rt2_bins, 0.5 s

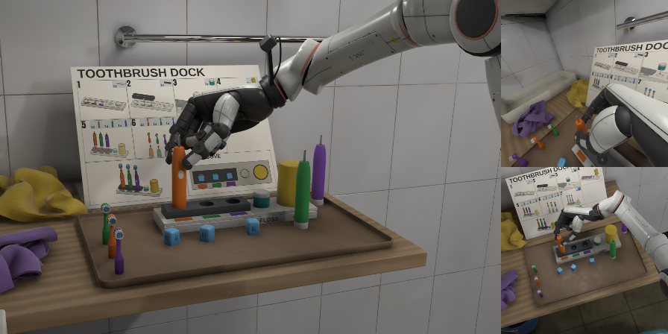R 696 148 932, -16 71 -68, 97 22 0, 8, tips 22 46 176, 22 87 178, 9 64 89, -14 60 80, -31 59 73. Camera -197 671 1190, 77 -58 -26, -60 -80 3

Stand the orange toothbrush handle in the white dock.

0 128 128 123 128 128 128 241 126 116 131 126 139 131 128 128 128 128 127 128 128 128 128
